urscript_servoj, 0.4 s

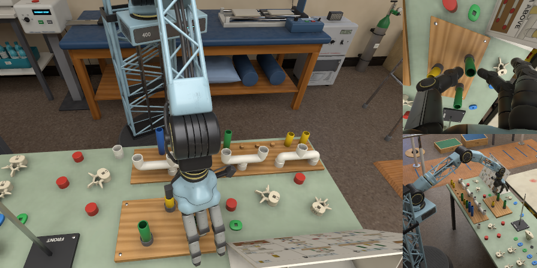R joints 12 61 -4 68 4 48 -9, 888 -212 842, 5 -2 -100, 99 -13 5, 30, tips 0 -26 176, 30 96 175, 0 27 178, -30 96 176. Torso joints 536. Base. Camera 1156 -356 1421, -63 37 -69, 49 87 2
servoj([0.2118, 1.0691, -0.0683, 1.1929, 0.0719, 0.8331, -0.1554])
rq_move(204)
set_thumb([0.000, -0.026, 0.176])
set_index([0.030, 0.096, 0.175])
set_middle([0.000, 0.027, 0.178])
set_ring([-0.030, 0.096, 0.176])
set_torso([0.536])
set_base([0.000, 0.000, 0.0000])

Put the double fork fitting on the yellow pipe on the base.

servoj([0.1529, 0.9353, -0.0906, 1.3101, 0.0790, 0.8609, -0.0658])
rq_move(169)
set_thumb([0.000, -0.038, 0.176])
set_index([0.030, 0.123, 0.159])
set_middle([0.000, 0.036, 0.178])
set_ring([-0.030, 0.122, 0.160])
